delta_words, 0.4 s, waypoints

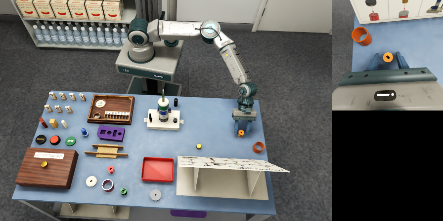R 386 1202 632, -3 79 -62, -100 0 5, 48. Base. Camera 1234, 0 84 54, 100 0 0

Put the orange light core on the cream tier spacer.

R down 8 near 1 tipaway 0 B500500500
